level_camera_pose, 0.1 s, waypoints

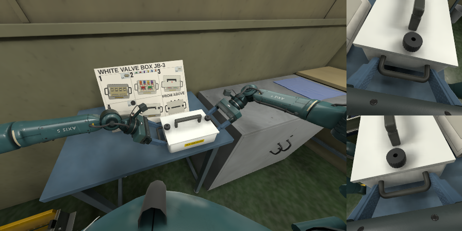R 191 401 406, -72 65 -22, -30 -1 96, 89. L -58 401 330, 73 65 22, 29 0 -96, 89. Base. Head -7 41. Camera 447, 0 66 75, 100 0 0
R548600351428565478470499596089 L486600333573565522529500404089 B500500500 E500500

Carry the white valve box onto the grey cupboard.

R548597351427565478471500596079 L486598333572566523529501404079 E499500
